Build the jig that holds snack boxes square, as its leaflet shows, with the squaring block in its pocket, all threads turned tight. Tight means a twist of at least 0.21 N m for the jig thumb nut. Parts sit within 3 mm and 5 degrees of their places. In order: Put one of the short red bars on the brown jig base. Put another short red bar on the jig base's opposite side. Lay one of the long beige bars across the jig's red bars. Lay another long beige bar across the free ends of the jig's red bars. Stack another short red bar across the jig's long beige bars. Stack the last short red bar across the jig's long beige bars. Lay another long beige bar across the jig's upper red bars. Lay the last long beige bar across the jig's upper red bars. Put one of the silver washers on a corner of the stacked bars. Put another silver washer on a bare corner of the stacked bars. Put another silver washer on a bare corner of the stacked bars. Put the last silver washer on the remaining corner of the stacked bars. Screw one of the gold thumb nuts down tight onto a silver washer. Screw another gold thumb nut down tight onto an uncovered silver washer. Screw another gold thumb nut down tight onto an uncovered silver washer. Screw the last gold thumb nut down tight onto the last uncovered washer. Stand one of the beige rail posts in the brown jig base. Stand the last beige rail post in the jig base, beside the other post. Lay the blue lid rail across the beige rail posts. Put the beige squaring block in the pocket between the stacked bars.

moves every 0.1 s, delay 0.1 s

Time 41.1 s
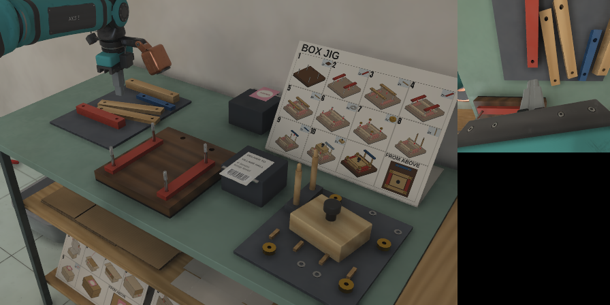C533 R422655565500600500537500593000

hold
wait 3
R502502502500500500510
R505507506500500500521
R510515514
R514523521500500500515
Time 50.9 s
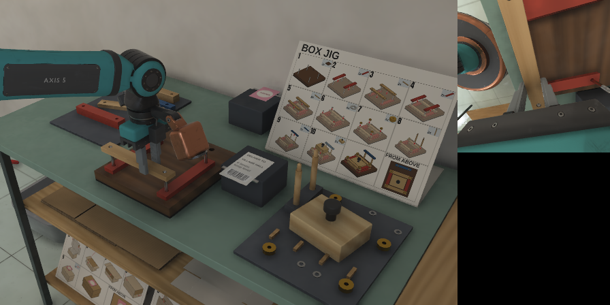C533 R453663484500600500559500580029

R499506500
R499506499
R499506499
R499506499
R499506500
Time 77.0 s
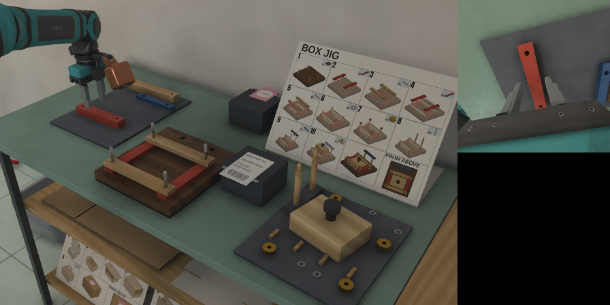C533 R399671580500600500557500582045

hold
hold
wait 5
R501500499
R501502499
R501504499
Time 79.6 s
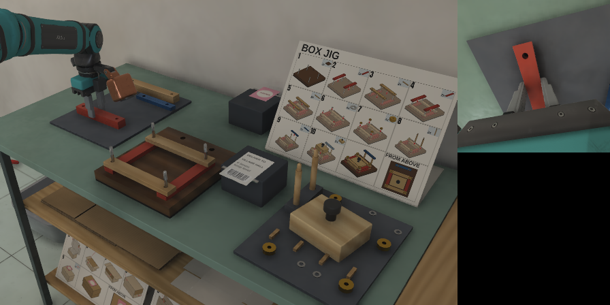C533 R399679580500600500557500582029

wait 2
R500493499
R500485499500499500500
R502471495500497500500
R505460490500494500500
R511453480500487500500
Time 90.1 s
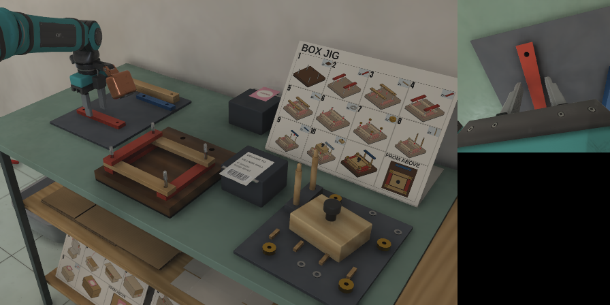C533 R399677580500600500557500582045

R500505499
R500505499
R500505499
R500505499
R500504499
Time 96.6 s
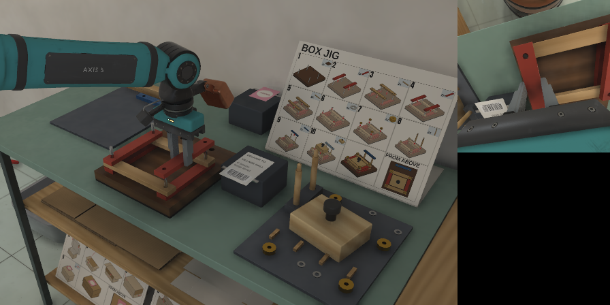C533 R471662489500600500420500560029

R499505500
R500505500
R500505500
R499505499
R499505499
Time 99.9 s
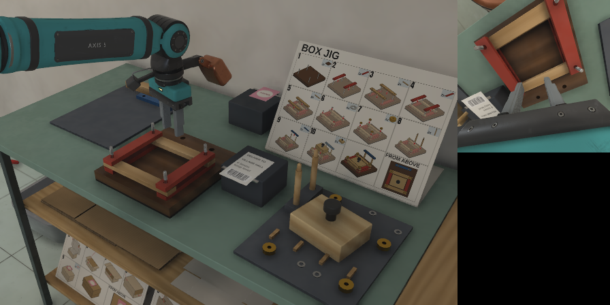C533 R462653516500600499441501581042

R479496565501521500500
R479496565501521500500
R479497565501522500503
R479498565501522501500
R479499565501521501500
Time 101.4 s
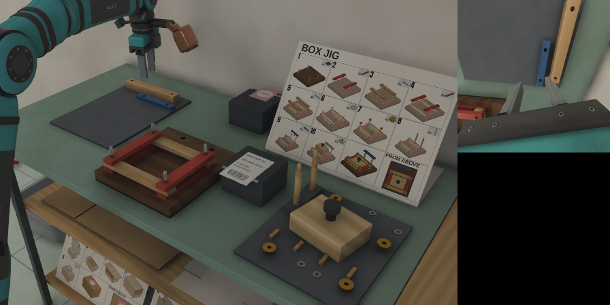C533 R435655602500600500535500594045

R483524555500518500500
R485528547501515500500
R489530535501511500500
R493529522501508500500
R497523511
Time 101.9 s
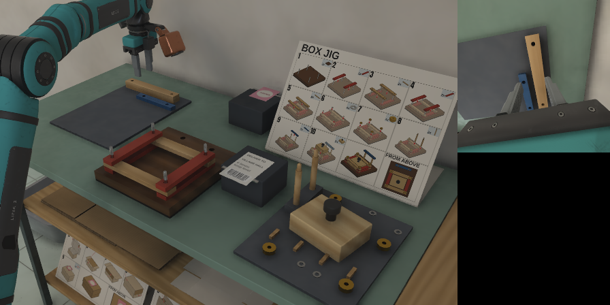C533 R429667623500600500556500583045

R498516504
R499508501
hold
hold
hold
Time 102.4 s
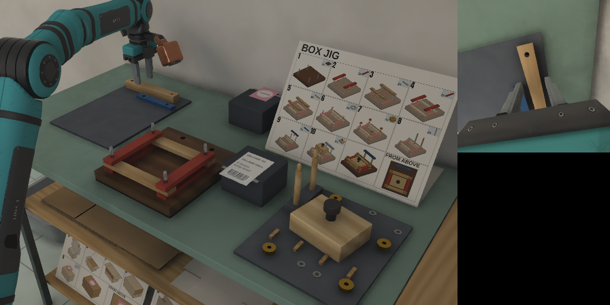C533 R428672626500600500558500582045

hold
hold
hold
R502498498
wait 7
R500500499
R500502498
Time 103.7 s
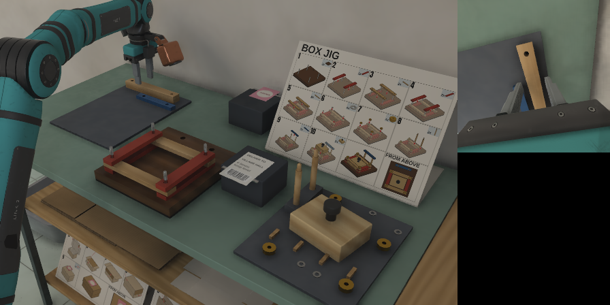C533 R428672626500600500558500582045

R500504498
R500504498
R501505498
R501505499
R500505499500501500500
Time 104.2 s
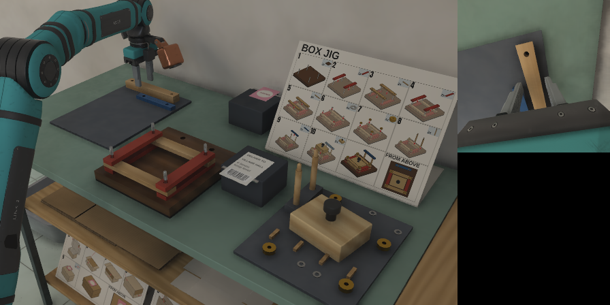C533 R428675625500600500558500582045

R500505499
R500505499
R501505499
R500504499
R500503499
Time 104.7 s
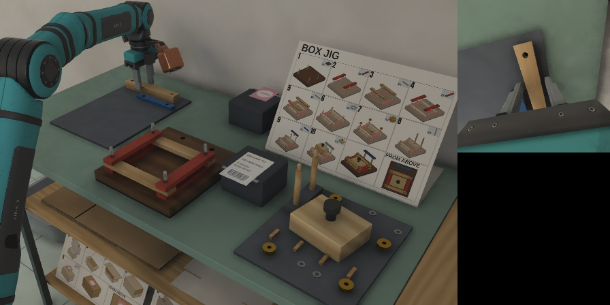C533 R428678625500600500559500581045

hold
hold
R500499498500500501460
R500499498500500501460
R501499499500500500460
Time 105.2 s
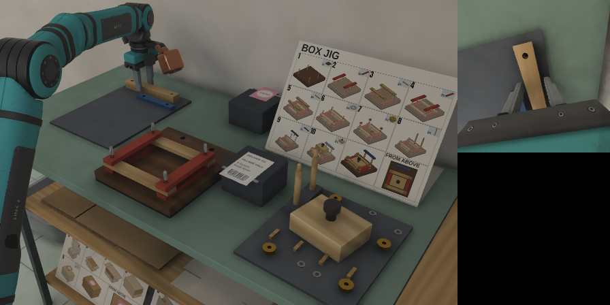C533 R428679625500600500559500581029

R501499499500500500490
R500498499500500500490
R500498499500500500490
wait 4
R500493498
R501485497
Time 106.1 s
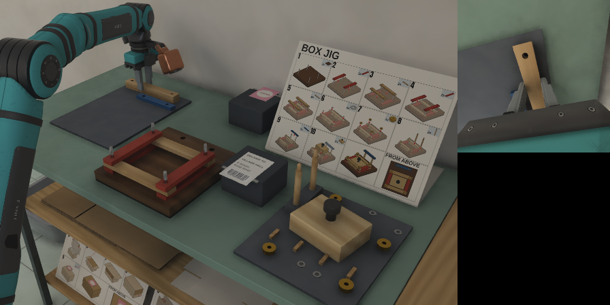C533 R428678625500600500559500581029

R501471491
R502460483
R502455468
R504457453
R505465441
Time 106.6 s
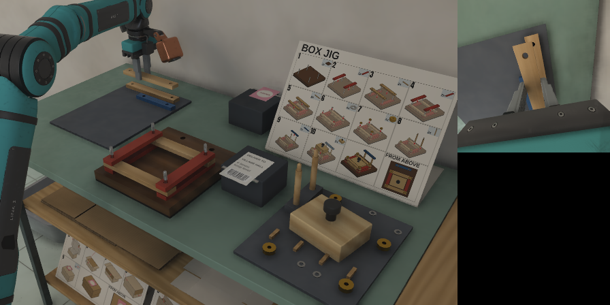C533 R429664616500600500558500581029

R505472434
R505480431
R505484430
R505489429
R505491428
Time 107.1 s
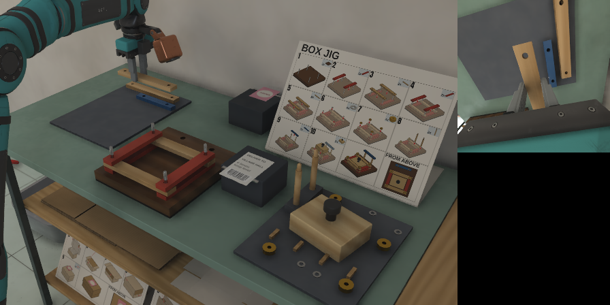C533 R431655587500600500559500581029

R505494428
R506495428
R505497428
R505498428
R504498428
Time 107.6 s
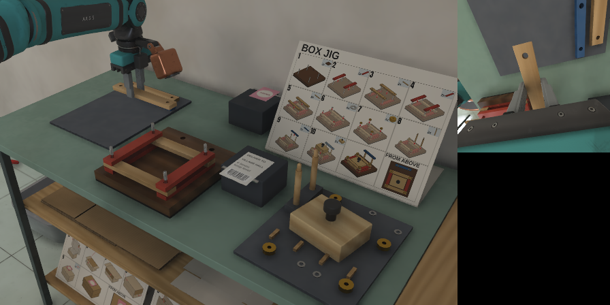C533 R434654559500600500559500581029

R505499428499501500500
R505499429
R505500429
R505500428
R504501429
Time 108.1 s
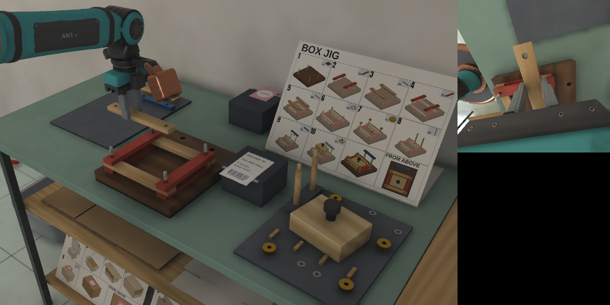C533 R436654525499600500559500581029

R504501432500500499500
R504502438
R503503447
R503503458
R502504471
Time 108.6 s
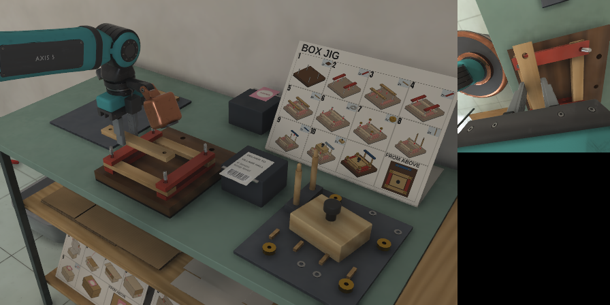C533 R438656500500600501559499581029

R501504482
R500502490
hold
hold
hold
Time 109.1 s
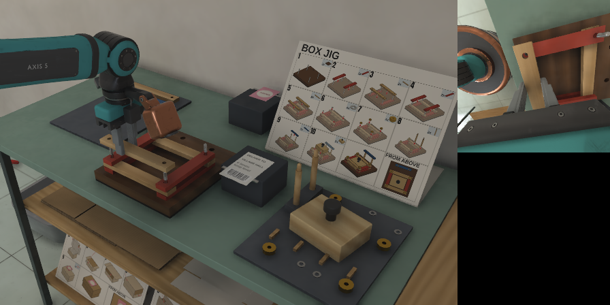C533 R439657495500600500559500581029

hold
hold
hold
R499500500
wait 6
R499500500500501500500
R500502499
R500504499
R500505499
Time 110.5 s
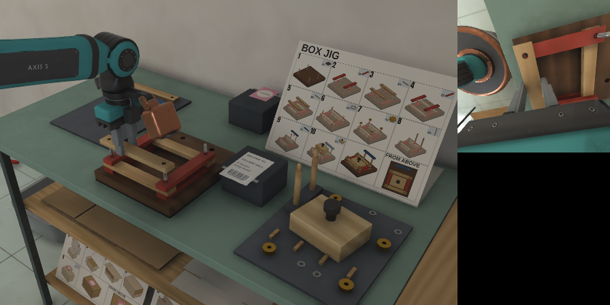C533 R439658495500600500560500580029

R499506499
R499506499
R499505499
R500505500
R500505500
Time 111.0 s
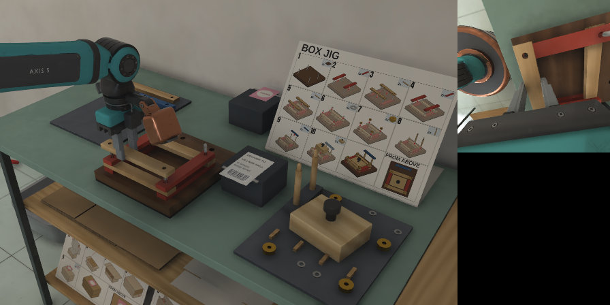C533 R439661495500600500560500580029

R500506500
R499506499
R499506499
R499506499
R499505499
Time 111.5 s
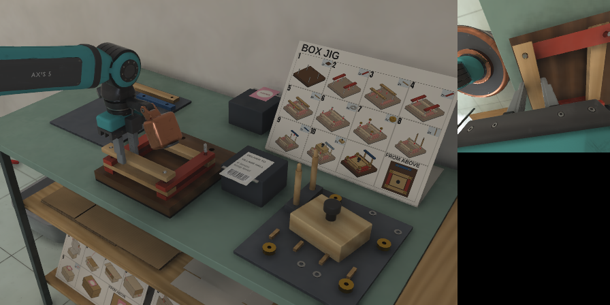C533 R439664495500600500560500580029

R499505499
R500505499
R500505500
R500504500
hold
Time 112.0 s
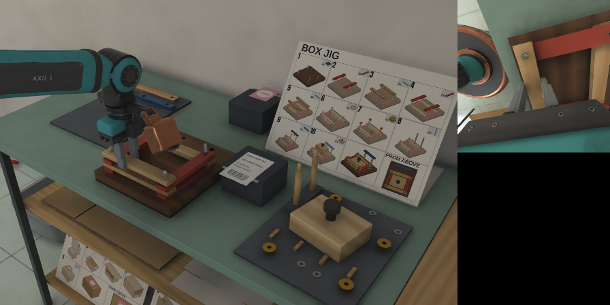C533 R439666495500600500560500580029

R499500499
hold
hold
R499499499500500500513
hold
hold
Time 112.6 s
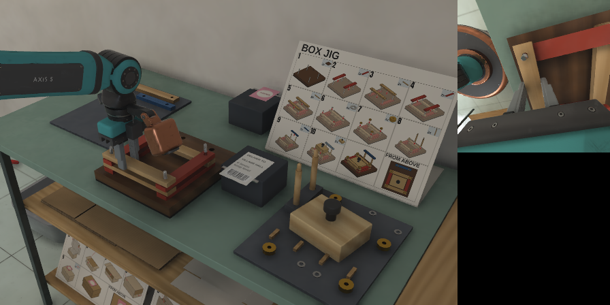C533 R439667495500600500560500580042

hold
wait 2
R500493499
R500486500
R499473505
R498464513
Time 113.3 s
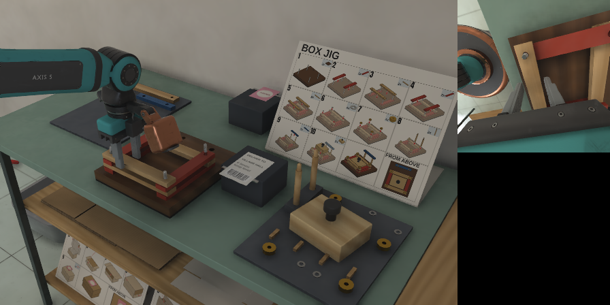C533 R439663496500600500560500580042

R496465531
R495473549
R494483563
R493489568
R492492569
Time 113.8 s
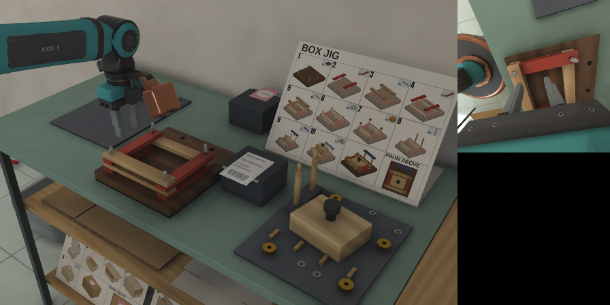C533 R437652516500600500560500580042

R492494570
R493496570501499500500
R493497570
R493498570
R492498570501500501503
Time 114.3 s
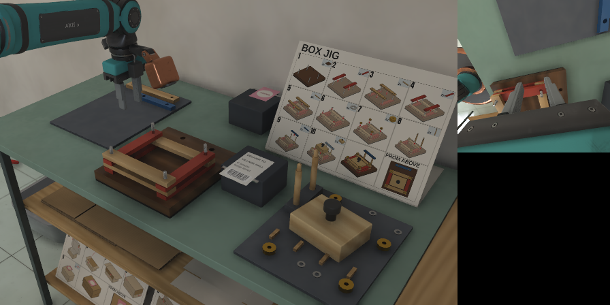C533 R433650547501600500559500581042

R493499570
R493500570
R493501570501499500500
R492503570
R492504569
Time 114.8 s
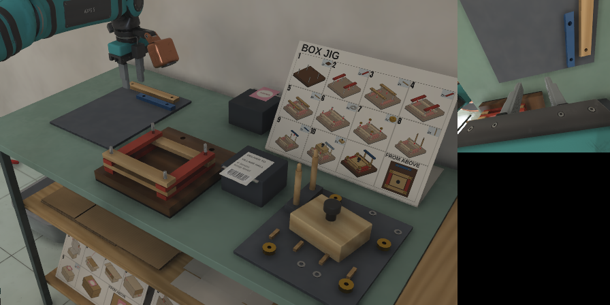C533 R430651578500600500559500581045

R493507569
R493509569
R493513568
R494518566
R494524563
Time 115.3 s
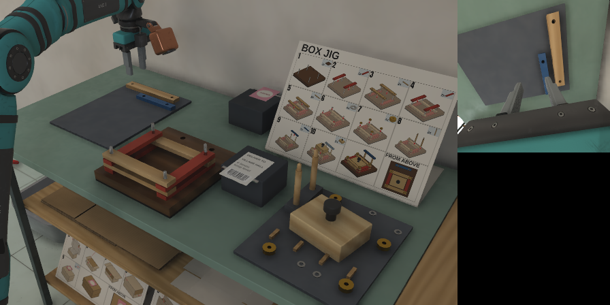C533 R427656608500600500558500581045

R495531555
R495535546500499500500
R496536532
R498533519
R500525508
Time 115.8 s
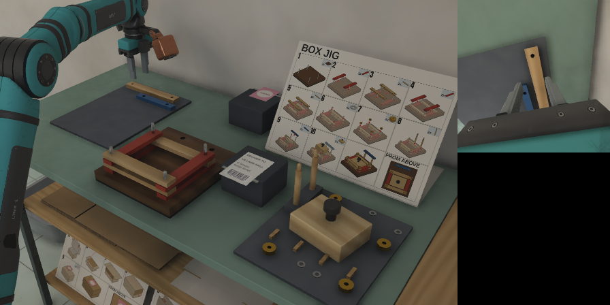C533 R425671627500600499558501582045

R500517503
hold
hold
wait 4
R501499498
R502498498
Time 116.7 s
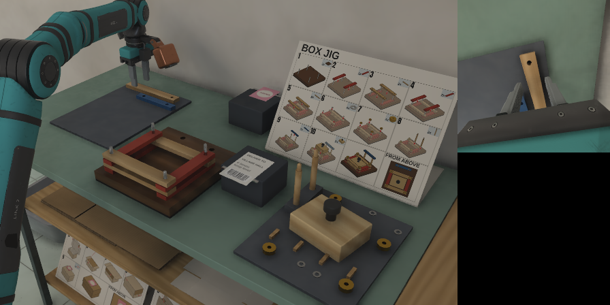C533 R425676628500600500558500582045

hold
hold
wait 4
R500500498
R500502498
R500503499
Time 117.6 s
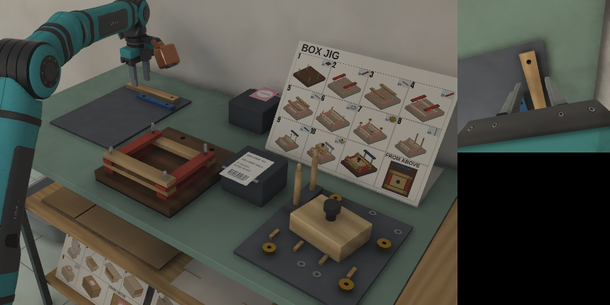C533 R425676628500600500558500582045

R500504499
R500505499
R500506499
R501505499
R501505499
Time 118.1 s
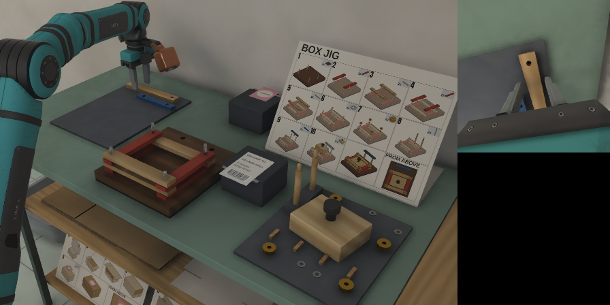C533 R425679628500600499558500582045

R501505499
R500505499
R500504499
R500503498
hold
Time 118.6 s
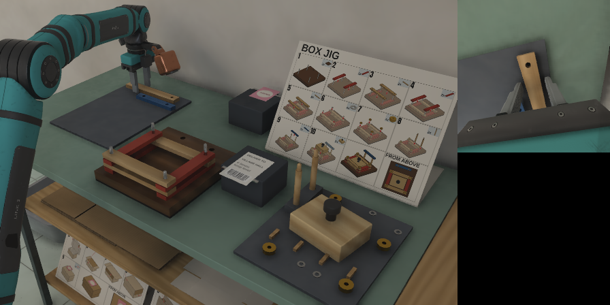C533 R425681628500600500558500582045

hold
R500499499
R500499499501501500460
R500499499501501500460
R501498499500500500460
R501498499500500500471
